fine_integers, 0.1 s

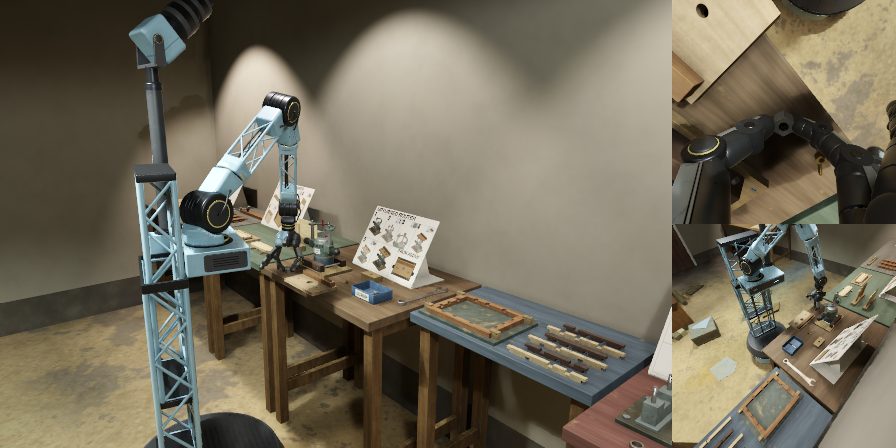R 449 367 868, -4 2 -100, -86 50 5, 17, tips 0 -22 176, 30 112 167, 0 18 178, -30 109 169. Base. Camera -163 -1633 1564, 38 89 -23, 92 -39 -1
44869,36720,86806,15512,-26979,-562,1670,0,-2161,17554,3034,11193,16671,0,1838,17783,-3034,10943,16926,0,0,0

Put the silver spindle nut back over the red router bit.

45108,36761,88556,15450,-27010,-573,173,0,-1234,17263,3034,10386,17168,0,486,17259,-3034,10765,17064,-5,0,-2
